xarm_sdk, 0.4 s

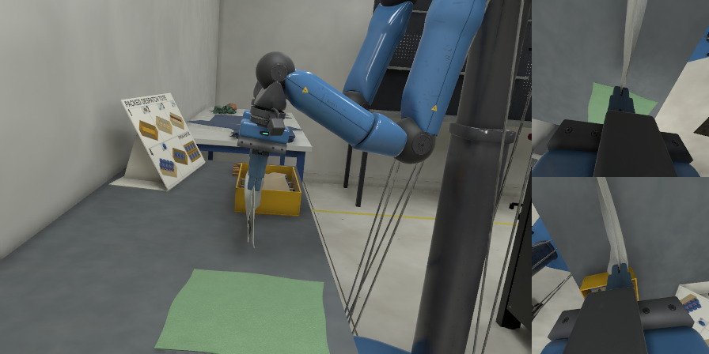R 457 83 961, 12 0 -99, 99 2 12, 2. L 452 270 962, 11 0 -99, -99 -2 -11, 3. Base. Camera 448 1121 1193, -2 -97 -25, -100 0 7
right.set_servo_cartesian([456.6, 82.8, 961.3, 173.4, 0.1, 91.2])
right.set_gripper_position(22)
left.set_servo_cartesian([452.3, 270.4, 961.8, -173.6, 0.1, -88.9])
left.set_gripper_position(23)
base.move(0.0, 0.0, 0.0)

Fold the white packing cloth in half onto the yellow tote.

right.set_servo_cartesian([460.1, 76.2, 973.5, 172.3, 0.0, 90.7])
right.set_gripper_position(0)
left.set_servo_cartesian([456.3, 263.3, 974.2, -172.1, 0.1, -88.8])
left.set_gripper_position(0)
base.move(0.0, -0.1, 0.0)
